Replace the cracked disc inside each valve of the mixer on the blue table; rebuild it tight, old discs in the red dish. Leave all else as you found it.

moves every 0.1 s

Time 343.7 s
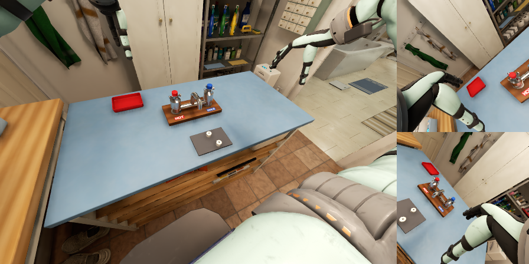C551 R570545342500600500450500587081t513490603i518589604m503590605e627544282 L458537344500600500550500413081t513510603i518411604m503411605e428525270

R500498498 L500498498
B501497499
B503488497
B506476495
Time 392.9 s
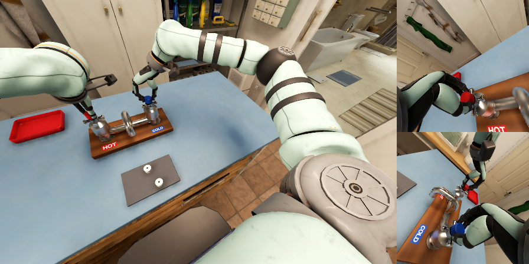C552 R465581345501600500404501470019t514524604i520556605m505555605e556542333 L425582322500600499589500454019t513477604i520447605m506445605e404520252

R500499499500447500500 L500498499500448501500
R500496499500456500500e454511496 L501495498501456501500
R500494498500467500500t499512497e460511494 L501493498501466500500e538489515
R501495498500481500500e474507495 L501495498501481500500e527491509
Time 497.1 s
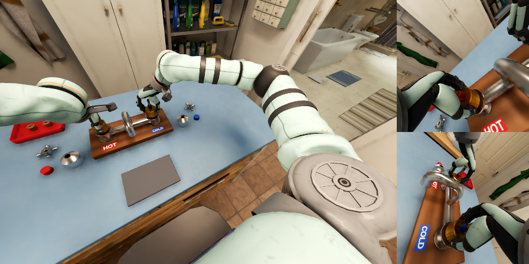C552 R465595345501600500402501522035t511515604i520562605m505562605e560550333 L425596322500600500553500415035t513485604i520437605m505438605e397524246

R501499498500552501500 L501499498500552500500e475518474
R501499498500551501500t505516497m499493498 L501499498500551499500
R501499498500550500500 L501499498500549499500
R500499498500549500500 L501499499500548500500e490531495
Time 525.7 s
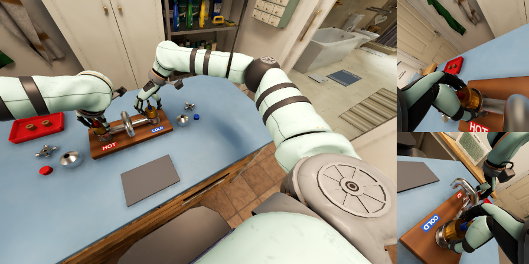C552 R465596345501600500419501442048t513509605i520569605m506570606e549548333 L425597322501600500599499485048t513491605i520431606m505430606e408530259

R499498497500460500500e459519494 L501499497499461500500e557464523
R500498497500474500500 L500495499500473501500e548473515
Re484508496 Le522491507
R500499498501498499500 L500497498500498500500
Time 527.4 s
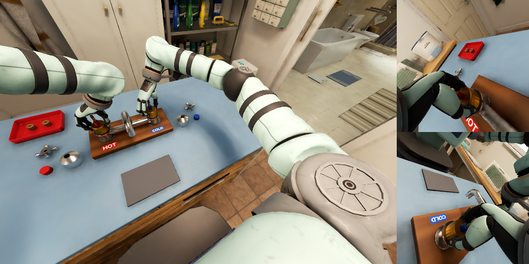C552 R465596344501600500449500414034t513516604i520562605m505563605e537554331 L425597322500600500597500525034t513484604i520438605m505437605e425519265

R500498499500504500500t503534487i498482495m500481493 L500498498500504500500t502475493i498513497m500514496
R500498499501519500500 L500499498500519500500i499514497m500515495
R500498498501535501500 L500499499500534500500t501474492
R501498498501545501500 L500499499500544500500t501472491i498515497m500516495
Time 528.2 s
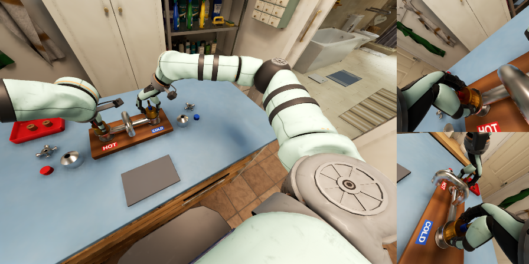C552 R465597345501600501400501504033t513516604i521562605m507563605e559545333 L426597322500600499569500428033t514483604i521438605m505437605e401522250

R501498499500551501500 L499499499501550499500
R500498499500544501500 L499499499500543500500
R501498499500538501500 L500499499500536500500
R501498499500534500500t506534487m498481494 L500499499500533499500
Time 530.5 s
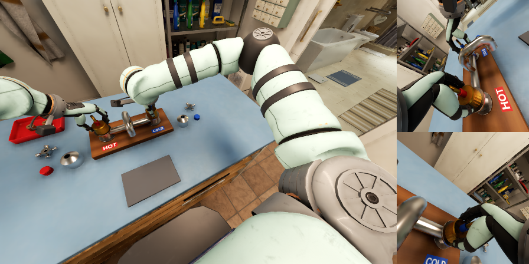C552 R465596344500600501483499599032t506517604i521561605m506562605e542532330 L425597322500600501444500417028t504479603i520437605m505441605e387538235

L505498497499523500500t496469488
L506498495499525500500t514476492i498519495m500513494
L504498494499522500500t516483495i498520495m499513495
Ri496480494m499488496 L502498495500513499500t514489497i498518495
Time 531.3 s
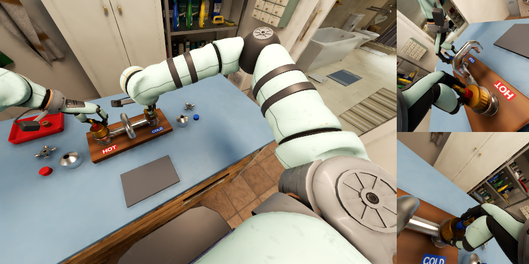C552 R466596344500600500484500599029t512516604i519561605m505555604e541532330 L425596323500600501419501441000t504457597i519447605m507454603e387546239

R498497498500500500500t505510498i499495499m500498499 L500499497499499500500t509497500i499510497m498503498
R500497497500499500500t500499500i500501500m500501500 L498500499499497500500t504518506i500494500m499490501
R500497497500498500500t500499500i500501500m500501500 L498499498499496500500t506532507i501483500m500482501e502497504
R500498498500497500500t500498500i500501500m500502500 L499500497499497500500t506536506i501481500m500483501e501497502
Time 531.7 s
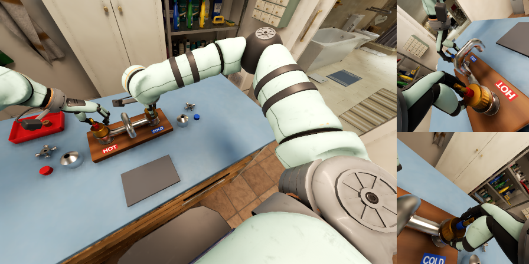C552 R466596344500600500481500598034t511514604i519563605m504557604e543532330 L425596324500600500422500438022t506474602i520438605m505441605e389544240

R500498498500497500500t501498500i500501500m500502500 L500500497499497500500t509534503m500485501
R500498498500497500500t501494499i500505500m500506500 L501499498500496500500t508522500
R500498498500497500500t501491500i500512500m500513501 L501499499500496500500t503505500
R500499499500497500500t501494500i500512500m501514501 L501498499500496499500t500496501
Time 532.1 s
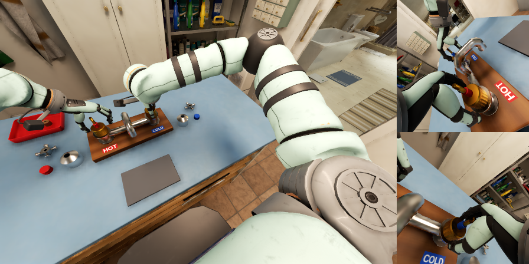C552 R466596344500600500476500597049t512508604i519572606m505567605e544532331 L425596323500600500425500434056t514498604i520429605m505430605e388543240

R500499499t500498501i501505500m501507501 L502498497500493499500t498493501
R500498499t500501500i501498500 L502499494500490500500
R499498498500501500500i500495500 L502498492500488500500
R498498498 L503498491500487500500
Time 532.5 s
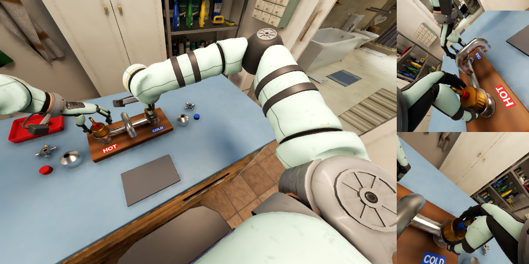C552 R466596344500600500476500597051t513508604i520572606m505571605e544532331 L426596321500600500437500422051t513493605i520429605m505430605e387541236

R498499498501501500500i500498500 L503499492500488500500
R499499498 L503498494500489500500
R500499499500501500500 L501498496
R500498499 L501498498
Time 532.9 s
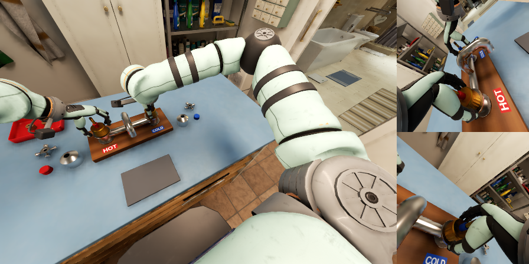C552 R465596344501600500477500597050t513508604i520571606m505571605e542532331 L426596319500600500447501415051t513493605i520429605m505430605e386537234

hold
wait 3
R501499499
L502499499
hold
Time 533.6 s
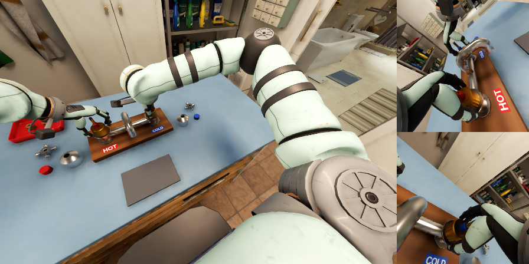C552 R465596344501600500477500597050t513508604i520571606m505571605e542532331 L427596319500600500447500415051t513493605i520429605m505430605e386537234

hold
L501498500500499500500
hold
Rt500505500i500495500m500495500 Lt500497500i500506501m500505500
hold
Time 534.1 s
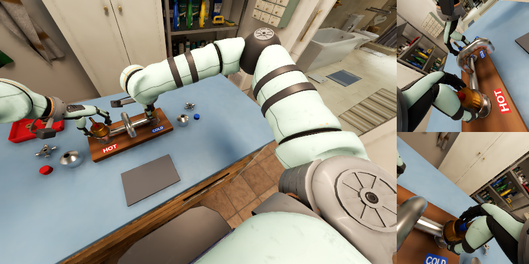C552 R465596344501600500477500597050t513508604i520571606m505571605e542532331 L427596319500600500448500415050t513492605i520429605m505430605e386536234

Rt500505500m500495500 Li500505500m500505500
Rt500504500i500495500m500495500 Lt500497500i500506500m500505500
Rt500504500i500495500m500495500 Lt500497500i500506500m500505500
R501499499t500504500i500497500m500499500 Lt500496500i500505500m500505500
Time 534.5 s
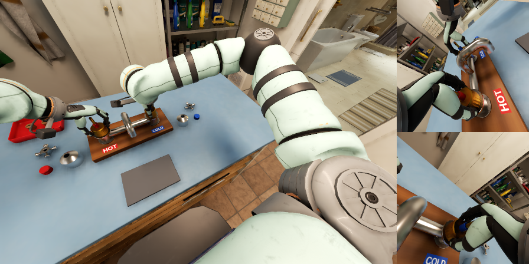C552 R465596344501600501477500597038t513514604i520565606m505564606e542532331 L427596319500600500447500415039t513489605i520438606m505437606e386536234

R501499499t500501500m500499499 Lt500496500i500501500m500501500
Rt501513498i499493499m500493498 Lt500493499i499505499m500503499
Rt502526493i498486497m499486496 Lt501480496i498511498m500510497
Rt503534488i498482495m499483494 Lt503468490i498517495m500516494
R501499499500500501500i498482495 L501498499500506500500t503466489i498519494m499517493
Rt503534488i498481495m500482494 L501498499499516501500t503465488i498521494m499519493
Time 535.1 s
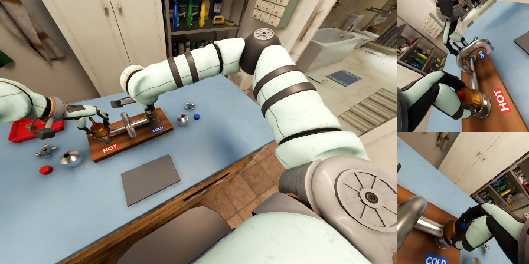C552 R465596344500600500477500597034t513516604i520563605m504563605e542532331 L427596319500600500444500417034t514485605i520440605m505439605e386537234

L501497499500522501500
L501497499500522500500
L502497498500517499500t496465487i497521493
hold
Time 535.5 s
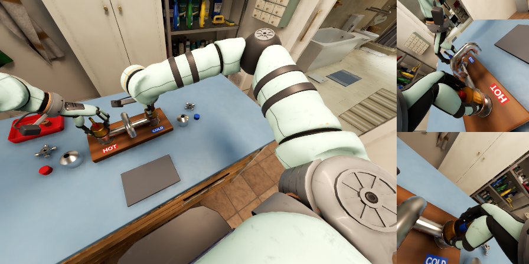C552 R465596343500600500477500597033t513516605i521562605m504562605e543532330 L427596319500600500423500436032t522485605i520439606m504442605e387543237

L502497497500503500500t491465487m501515494
hold
Lt489466487
Rt501518496i499491498m500492498 Lt496482496i500511497m501508497
Rt501500500i500499500m500499500 Lt501500500i500501500m500501500
Rt500499500i500501500m500501500 L502497497500501501500t500501500i500499500m500499500
R501499498500499500500t500499500i500502500m500501500 L502498497500500501500t499502500i500499500m500499500e502497503
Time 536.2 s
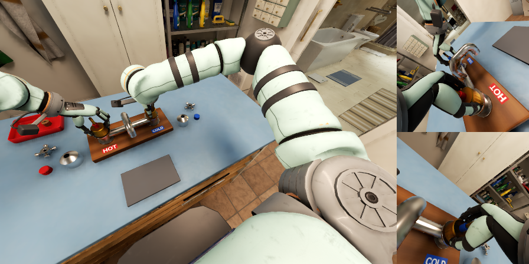C552 R465596343500600500477500597036t513514605i521563605m504563605e543532330 L427596319500600500422500438034t523486605i519438606m503441605e387543237

Rt500499500i500502500m500502500 L501498498t499502500i500498500m500498500
Rt500498500i500502500m500502500 Lt500502500i500498500m500498500
R500494499t500492500i499508500m500508500 L501493499t497506500i500492500m501491500
R500484499t500488499i499515499m501515499 L501483499t494510500i501488500m501484499
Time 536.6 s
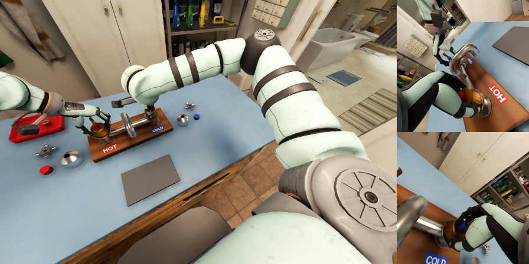C552 R465595344500600500477500597043t513511605i521567606m504567605e542532331 L427595319500600500422500438042t521489605i519434606m503436606e387542237

R501470499t500486500i499516500m501517500 L501470499t493513500i501485499m502482499
R502457499i500509500m501510500 L501457499500501500500t494510499i501489499
R512458501m500503500 L494458491500497500500t496506500
R529471504500498500500i500499500 L481471478500491500500m501498500
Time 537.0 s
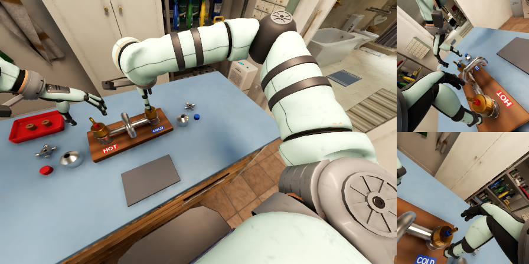C552 R467580344500600500477500597072t513498605i520582605m505582605e546524329 L425580318500600500423500436070t514502604i520419605m505419605e387535235

R542489506500495500500 L472489469500486500500e486486462
R547505506500494500500e550504499 L469504466500482500500
R543520506499494500500e545513499 L472520469499481500500
R534533505500494500500e534520501 L478534476499482500500
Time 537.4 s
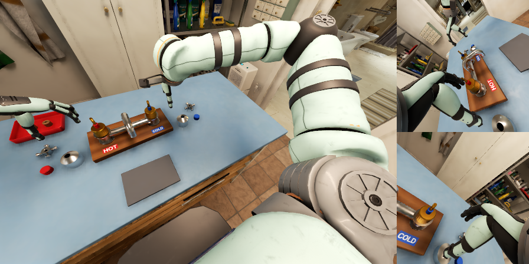C552 R485582347499600500468500595071t513497605i520581605m505581605e567526329 L412582305500600500442500419072t513503605i520419605m505418605e380531217

R525540504500495499500 L484540483500484500500
R519536503500496499500 L489536487500486500500
R514527501500497500500 L492527490500490500500
R510518500500498500500 L496517493500494500500
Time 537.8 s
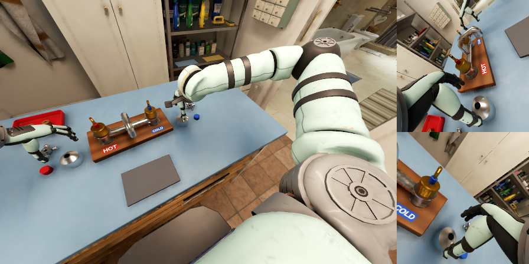C552 R494598348500600500462500593071t513497605i520581605m505581605e576534329 L407598299500600500460500408072t513503605i520419605m505418605e379534209

R506509499 L499508496500496500500
L500502498
hold
hold
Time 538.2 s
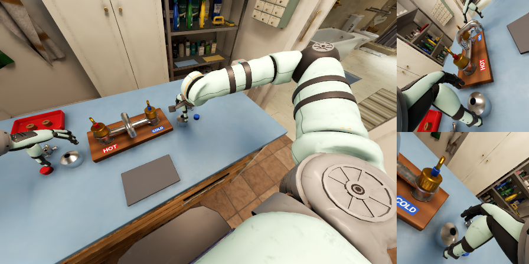C552 R495601349500600500461500592071t513497605i520581605m505581605e577535329 L406600298500600500463500407072t513503605i520419605m505418605e378535209

hold
hold
R500506500t500502500i500498500m500497500 L500506499t500498499i500504500m500503500
R500513501499499500500t500504500i500496500m500495500 L500514500500501501500t500496499i500505500m500505500
R500519501i500496500 L500520500t500496500
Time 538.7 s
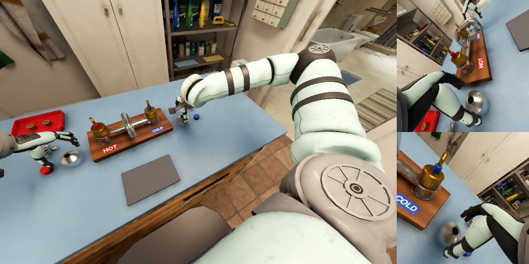C552 R495604349500600499461500592067t513499605i520579606m505579605e576537330 L406604298500600500463500407067t513501604i520422605m505421605e378537210

R501521500t499500500i499500500m500499500 L500522499500500500500t500495500i500504500m500503500
R501517499t500510501i499496501m500495500 L501518499t500498500i500501500
R501511499t499501500i500499500m500499500 L501511499
R501505499t500508500i500496500m500496500 L501504499
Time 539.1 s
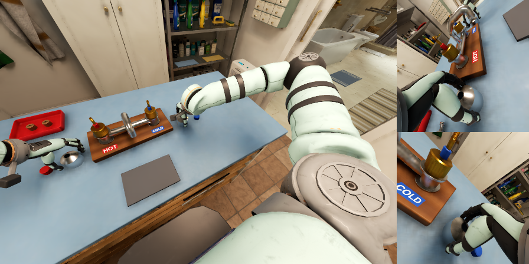C552 R495612349500600499460501592058t513505605i520576606m505575605e575542330 L406612298500600500463500407060t513497604i520425605m505424605e378541211

Rt501519499i500490500m500490499
Rt500500499i500501500m501500500
Rt500493499m500504500
Rt499488499m500506500
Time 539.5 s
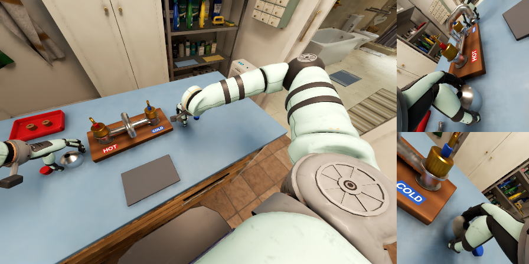C552 R495612349500600499460501592053t513508605i520574606m505573605e575542330 L406612298500600500463500407061t513497604i520424605m505424605e378541212

Rt500493499i500502499
Rt500504500i500500499m500497500 Lt500496500i500504500m500503500
Ri500497499m500495500 Lt500494500i500506500m500505500
Ri500495500 Lt500494500i500506500m500505500
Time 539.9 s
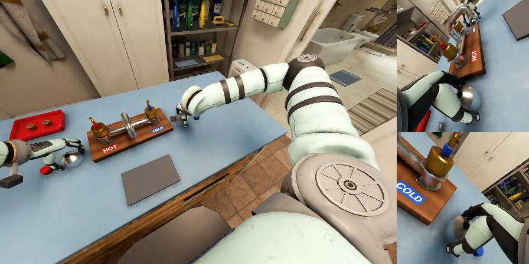C552 R495612349500600499460501592056t513506604i520575605m505573605e575542330 L406612298500600500463500407055t513495604i520428605m505426605e378541212

Rt500505500i500494500m500495500 Lt499494500i500506500m500505500
Rt500504500i500494500m500495500 Lt499495500i500506500m500505500
Rt500504500i500495500m500495500 Lt500495500m500505500
Rt500499500i500495500m501500500 Lt500500501i500499500m500505500
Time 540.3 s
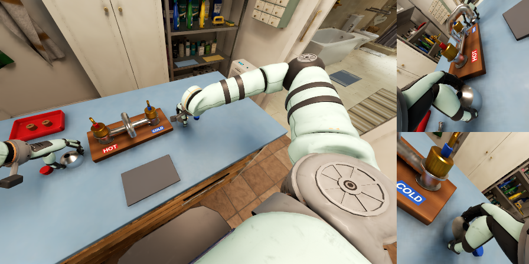C552 R495612349500600499460501592046t513509604i520568605m505568605e575542330 L406612298500600500463500407046t512491604i520433605m505432605e378541211

Rt500504500i500499500m500499500 Lt500497500i500501500m500501500
Rt500511499i500497500m500496499 Lt501491500i499504500m500502500
Rt501517498i500495500m500493499 Lt501484498i499507500m500505499
R500497499i499493500 L501497499t501484498i499508500m500506499
